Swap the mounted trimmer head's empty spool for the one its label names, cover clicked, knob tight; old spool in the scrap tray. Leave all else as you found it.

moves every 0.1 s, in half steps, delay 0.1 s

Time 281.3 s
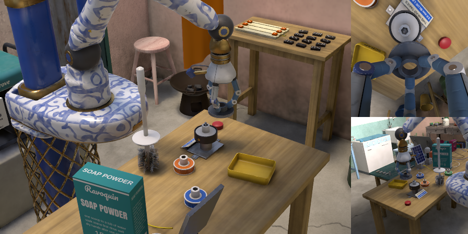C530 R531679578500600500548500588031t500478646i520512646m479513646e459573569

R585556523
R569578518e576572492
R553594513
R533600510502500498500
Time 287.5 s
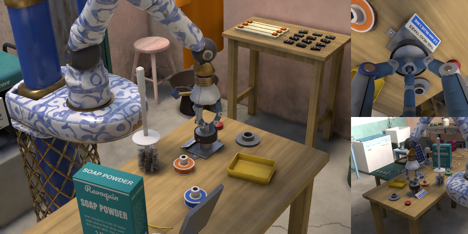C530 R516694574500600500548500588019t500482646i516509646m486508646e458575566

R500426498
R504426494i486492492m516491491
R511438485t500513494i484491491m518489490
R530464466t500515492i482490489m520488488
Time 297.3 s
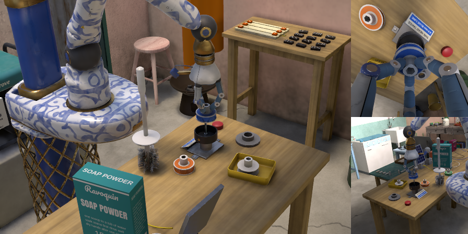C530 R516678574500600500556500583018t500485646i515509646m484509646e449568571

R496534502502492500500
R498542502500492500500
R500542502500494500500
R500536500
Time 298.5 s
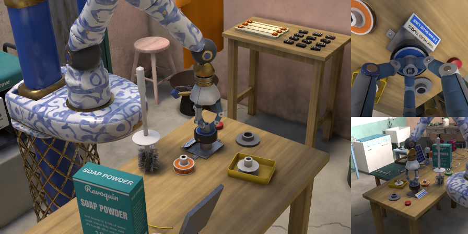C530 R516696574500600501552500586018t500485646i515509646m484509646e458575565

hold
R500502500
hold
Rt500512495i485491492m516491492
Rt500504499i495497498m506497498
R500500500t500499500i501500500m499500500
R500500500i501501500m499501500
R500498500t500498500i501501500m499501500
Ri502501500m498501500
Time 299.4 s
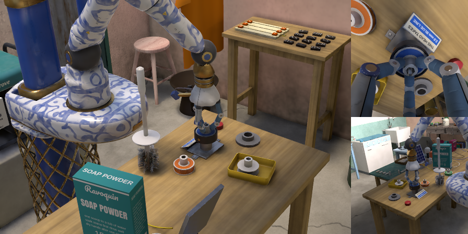C530 R516696574500600501552500586023t500482647i517510647m482510647e459575565

Rt500493500i505503500m495503500
Rt500492500i506503500m494503500
Ri504502500m497502500
hold
R500496500t500498500i502501500m499501500
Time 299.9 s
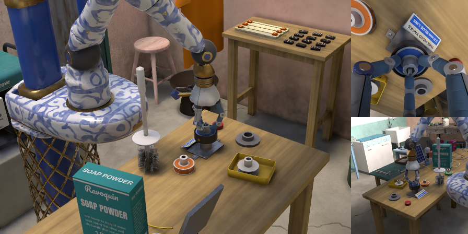C530 R516696574500600501552500586036t500475647i522513647m477513647e458575565

R500474500t500493500i506503500m494503500
R504450502t500488500i511506500m489506500
R524434507t500485500i513508500m487508500
R551436513i510506500m490506500
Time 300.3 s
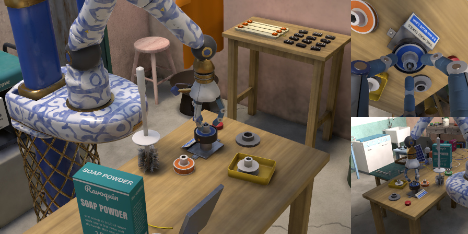C530 R516693574500600501552499586044t500470647i526515647m474515647e456573567

R579454519
R596476524
R600508526
R596538526
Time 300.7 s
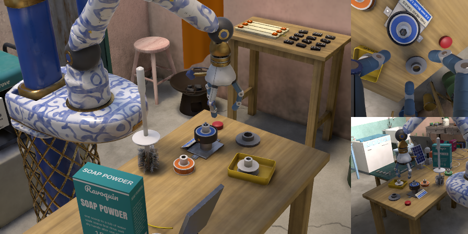C530 R528681578500600501552499586070t500457647i537521647m463521647e461576568

R581566521e582570493
R565582518
R543576512
R526560506
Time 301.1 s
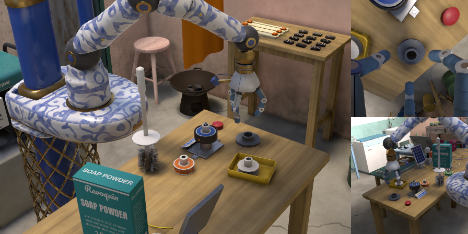C530 R548693583499600501552500586071t500457647i537522647m462522647e478590567

R512534503
hold
hold
hold
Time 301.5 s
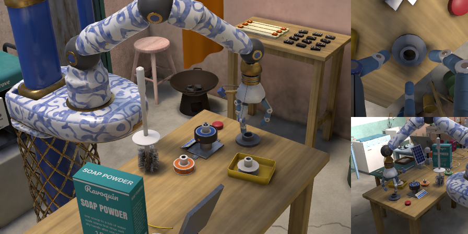C530 R552701584500600500552500586071t500457647i537522647m462522647e483595568

hold
hold
R498510500t500506500i496497500m504497500
R498522498
R500534500t500506500i496497500m505497500
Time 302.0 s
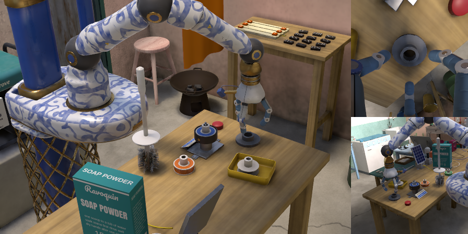C530 R551701584500600500552500586071t500457647i537522647m462522647e483595568

R500540500t500506500i495498500m505498500
R500538500t500506500i495498500m505498500
R498530500t500506500i495498500m505497500
R498520500t500506500i496497500m505497500
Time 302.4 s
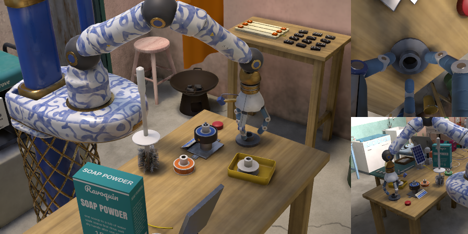C530 R551709584500600500552500586054t500466647i531518647m469518647e486599567

R500512500t500506500i496497500m505497500
Rt500506500i496497500m505497500
Rt500506500i495498500m505497500
Rt500506500i495498500m505497500
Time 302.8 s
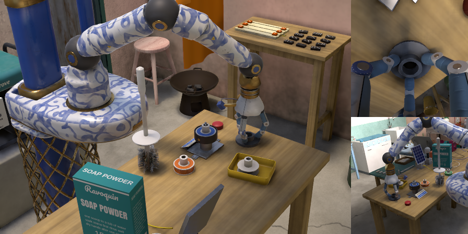C530 R551712584500600500552500586041t500474647i526515647m475515647e487601567

Ri495497500m505497500
Rt500505498i495496498m505497498
Rt500511495i487492494m513492494
Rt500517492i480488490m520488489
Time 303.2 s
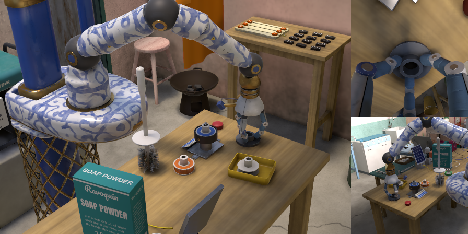C530 R551712584500600500552500586035t500477648i524514647m477513648e487601567

Rt500517492i479488489m521488489
Ri480488489
R500500500
R500496500
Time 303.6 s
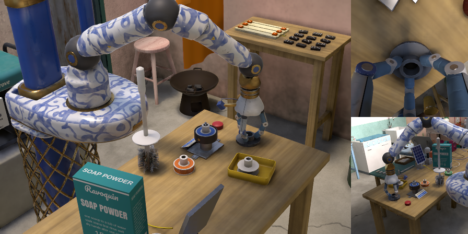C530 R551712584500600500552500586033t500479647i522514646m478513647e487601567

R498474500
R496446500
R492416496
R482400495500498500500
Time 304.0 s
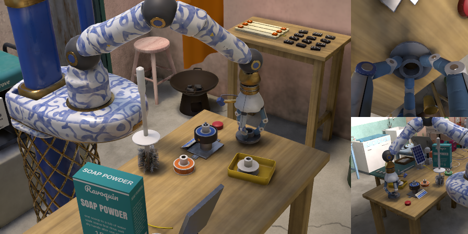C530 R551707584500600500552500586033t500479647i522514646m478512647e485598567

R463400490500496500500
R445410485
R425432478500498502500e421438493
R408454473500496502500
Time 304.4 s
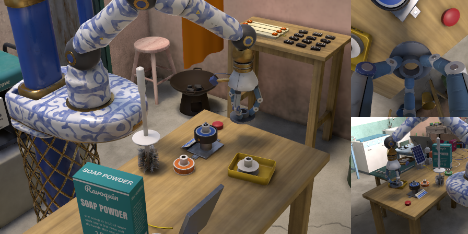C530 R544687582501600500550499586033t500479647i522514646m478512647e473584568

R398480470
R398498472500498502500
R415510477500498502500
R437512482
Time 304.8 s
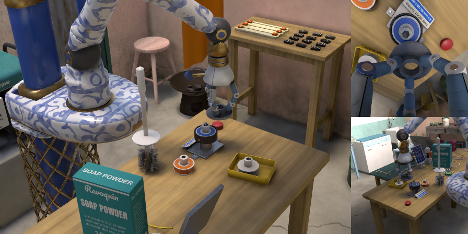C530 R527681577501600500549500587033t500479647i522514646m478512647e456573568

R465508490
Ri481487490m521489489
hold
hold
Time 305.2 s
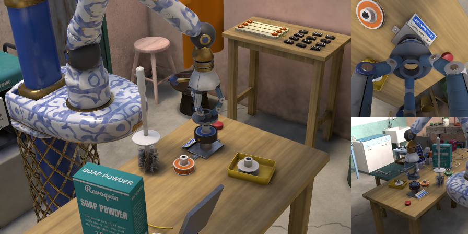C530 R516683574501600500548500588033t500479647i522513646m478513647e451570569

R500516500t500519490i477485487m525487486
R500532500t500529482i465479475m535480474
R500542500t500531480i462478471m538478470
R498540502
